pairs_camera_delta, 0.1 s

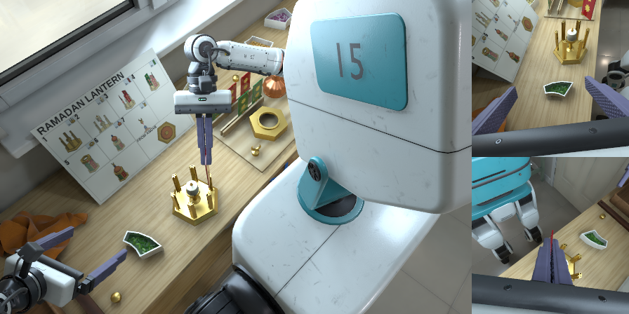R -73 5 821, 2 94 33, -100 2 -2, 2. L -313 194 738, 25 -16 96, 93 32 -19, 128. Base. Camera 978, 0 -51 -86

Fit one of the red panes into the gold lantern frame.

R: position x=-1 y=+0 z=+0 rotation rx=+0.0 ry=-0.2 rz=-0.1 grip=-2 | L: position x=+0 y=+0 z=+0 | base forward=+0 left=+0 turn_left=+0.0
